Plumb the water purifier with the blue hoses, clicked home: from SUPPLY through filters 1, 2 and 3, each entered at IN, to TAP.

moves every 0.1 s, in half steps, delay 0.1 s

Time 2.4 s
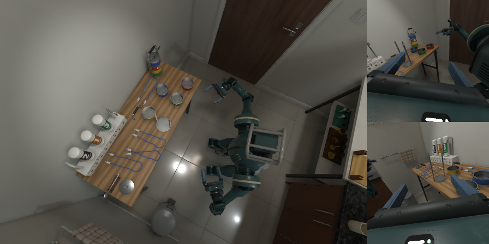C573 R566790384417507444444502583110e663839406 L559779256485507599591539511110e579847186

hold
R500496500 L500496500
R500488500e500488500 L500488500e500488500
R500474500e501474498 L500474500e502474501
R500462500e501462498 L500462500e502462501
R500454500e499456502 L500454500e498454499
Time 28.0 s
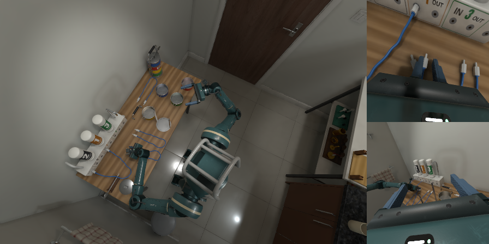C573 R514750366403507475475502597110e614799354 L414837295434571526537500593022e445792206

L498524495500502500500
L499522497
L498520499
L500516500
L500510500
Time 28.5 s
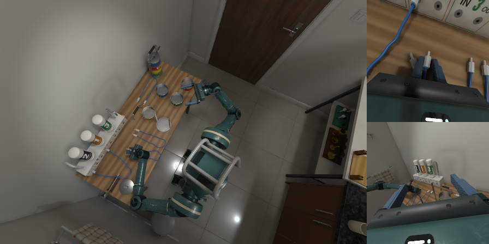C573 R514750366403507475475502597110e614799354 L413842294434571526538500593022e446794205

hold
hold
L500500500500500500478
hold
hold
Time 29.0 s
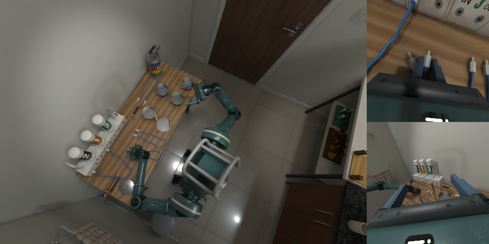C573 R514750366403507475475502597110e614799354 L413843294434571527538500593015e446794205

hold
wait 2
L502494501
L505474498
L512452493500502500500
L531448473500504500500
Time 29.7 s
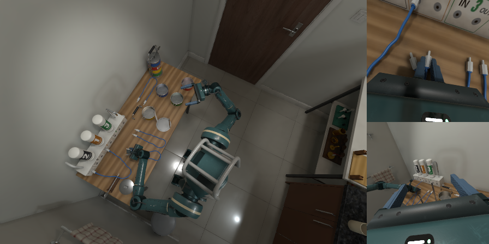C573 R514750366403507475475502597110e614799354 L415837294435571527538500592014e445792204

L550456451500504500500
L550462433500504500500e496480434
L533464427500504500500
L498454430500504500500
L465444443
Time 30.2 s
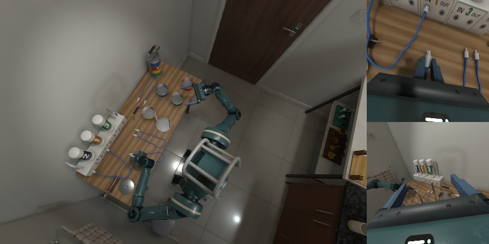C573 R514750366403507475475501597110e614799354 L423826277435570530542500591014e445786187

L442440459
L430440470500502500500
L424444479
L420448481
L416456481500502500500
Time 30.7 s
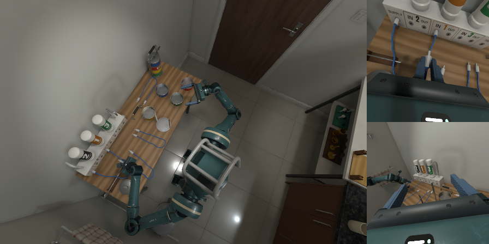C573 R514750366403507475475502597110e614799354 L405810269436570531543500590014e444777177

L411466481
L409488482e497482496
L410510483502502501500
L423540485
L435564486500502500500
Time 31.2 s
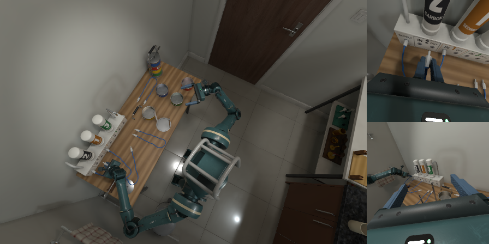C573 R514750366403507475475502597110e614799354 L381810265437570532545499589014e444774177

L448582488499502502500
L457588492499502502500
L464582496
L470568503500502500500
L475550506
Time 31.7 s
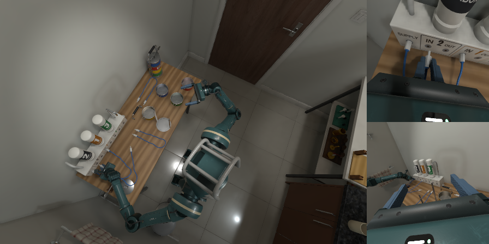C573 R514750366403507475475502597110e614799354 L369830263437570533547500588014e444782182

L479530507
L488512506
hold
L500500500
hold
hold
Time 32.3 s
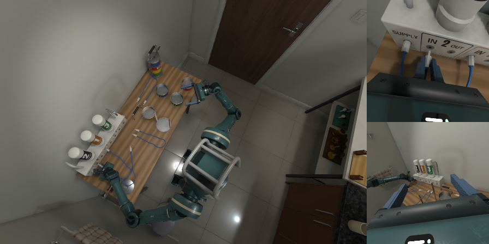C573 R514750366403507475475502597110e614799354 L366834264437570534547500588014e444784185

L494502504
L488504506
L488502506
L491500505
L493500505
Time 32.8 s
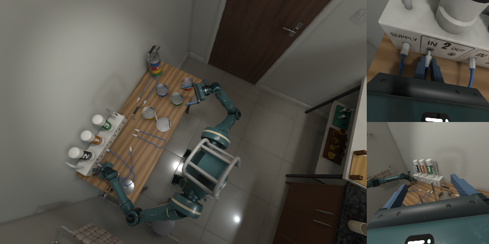C573 R514750366403507475475502597110e614799354 L364835265437570533547500588014e443784188

L493500505
L492500503
L489500504
hold
hold
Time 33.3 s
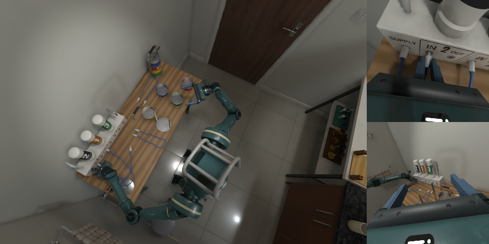C573 R514750366403507475475502597110e614799354 L362835266437570534547500588014e443784190

L488502507
L479500512
L471502515
L467502517
L462502519
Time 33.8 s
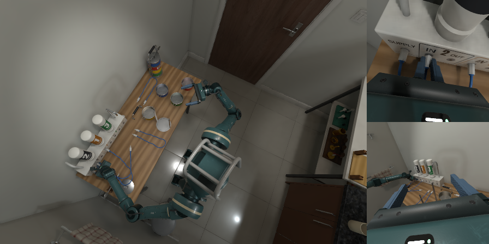C573 R515749365403507475475501597110e614799354 L360834267438571533547500588014e443784194

L464502520
L464502518
L468502516
L480502510
L494500504
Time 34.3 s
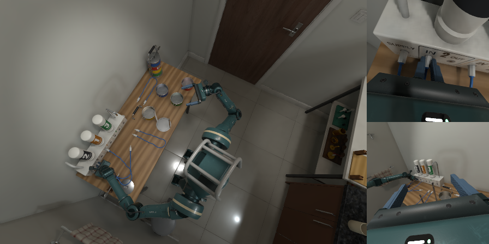C573 R515749365403507475475501597110e614799354 L359835267438572532547500588014e442784195

L500500500
L504500500e502498487
L504500500e499496493
hold
hold
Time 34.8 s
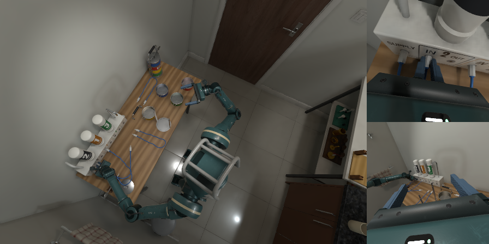C573 R514750366403507475475502597110e614799354 L360835267437570533547500588014e442783192

hold
L505500498500500500523
hold
hold
hold
hold
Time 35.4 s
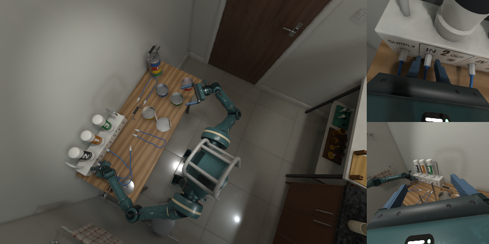C573 R514750366403507475475502597110e614799354 L360835267437570533547500588037e443783192

hold
L511488501500504500500
L526468501500510500500
L541458507501518503500
L557466519503528504500
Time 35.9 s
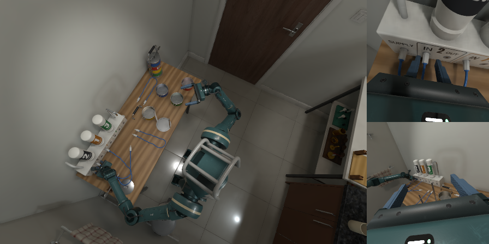C573 R514750366403507475475502597110e614799354 L366829268439569538553500585037e443781186

L563482531503534504500
L563492535503536504500
L562500537504538502500
L560504536504538502500
L560506536505538503500
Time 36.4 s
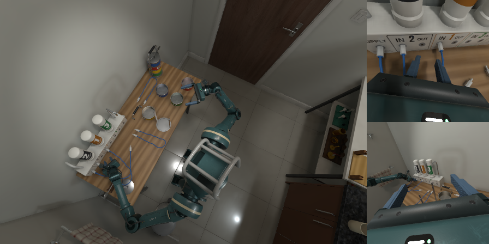C573 R514750366403507475475502597110e614799354 L383827277453566558578500563037e445781179

L562506537505538503500e502496492
L561508539504536502500e501498498
L560508538504536502500e500504504
L563512539505538503500e499506506
L562512537506538501500e500512509
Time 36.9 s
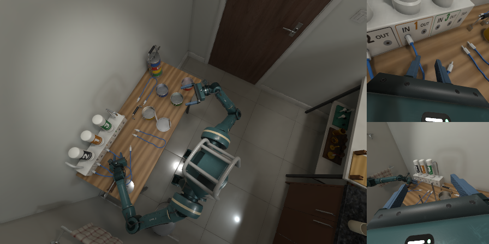C573 R514750366403507475475502597110e614799354 L399829287474562574595500533037e445781179

L560516536504538500500
L558520537504536500500
L549524532504532500500
L531526524502522501500
L517520515502512501500
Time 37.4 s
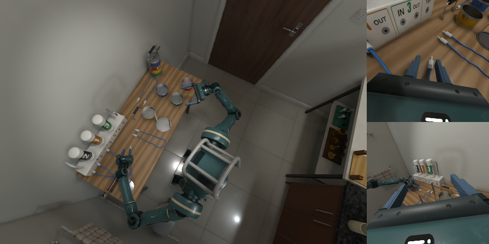C573 R514750366403507475475502597110e614799354 L413834295497559580600500504037e446788184

hold
hold
L498500499
hold
L502506501500498500500
L505516503500494500500
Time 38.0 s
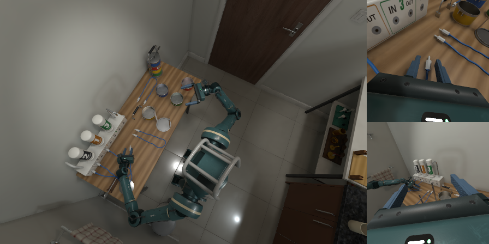C573 R514750366403507475475502597110e614799354 L414836296498559581600500502037e446789185

L508522502
L508520502500496500500
L504518500
L502516501
L500514500
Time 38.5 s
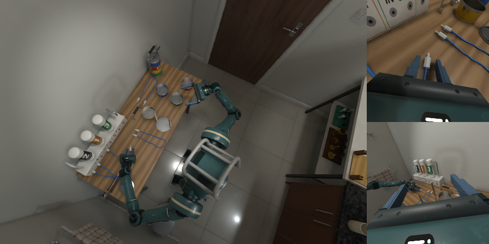C573 R514750366403507475475502597110e614799354 L415841296496559581600499506037e447791185

hold
hold
hold
L500500500500500500463
hold
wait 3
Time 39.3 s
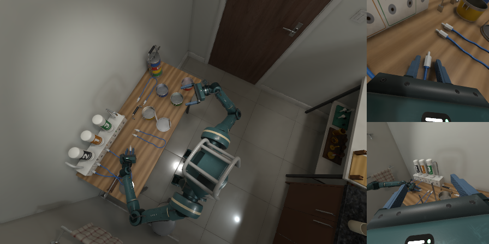C573 R514750366403507475475502597110e614799354 L415842296496559581600500506029e447791185

hold
hold
hold
hold
hold
L495488506500496500500
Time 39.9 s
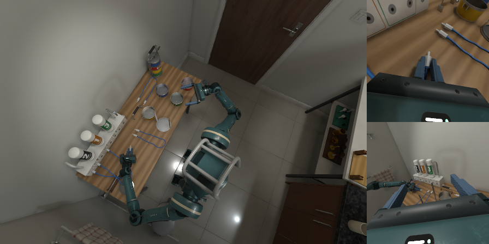C573 R514750366403507475475502597110e614799354 L415842296496559581600500505015e447791185

L489468517499488502500
L485460531499478502500
L483470539498470499500
L481478544500464500500
L480482541500462500500
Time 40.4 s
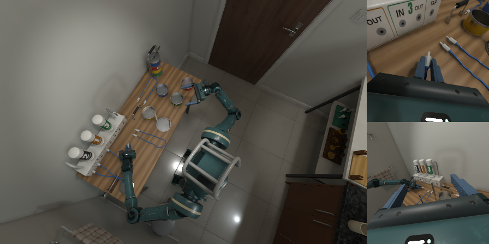C573 R514750366403507475475502597110e614799354 L411835305479560577596500526015e443786191

L478488536500462500500
L476490531500462500500
L477492524500462500500
L476494517500464500500
L473496509502464501500e508516539
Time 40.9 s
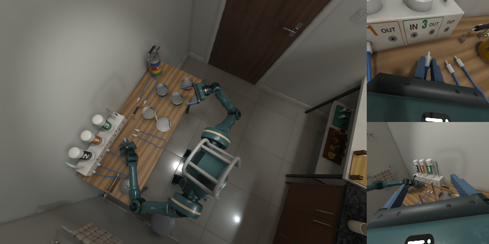C573 R514750366403507475475502597110e614799354 L405832313454560566582500557015e446794203

L472498502502462501500
L470500494499464502500
L464502483498464499500
L458504471500466500500
L452506461500468500500
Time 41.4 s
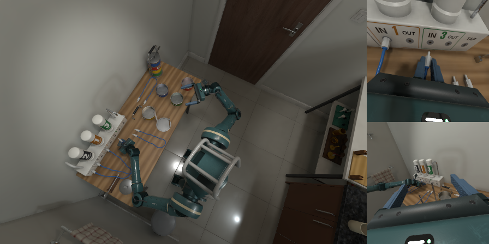C573 R514750366403507475475502597110e614799354 L396832310435560547558500581015e448797210

L451508463500474500500e496490505
L459506475500484500500
L473504487
hold
L498500499
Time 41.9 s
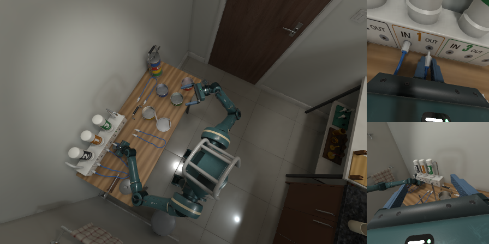C573 R514750366403507475475502597110e614799354 L387834304429560538547500588015e447795211

hold
hold
L492502503
L487502505
L488500507
L493500505
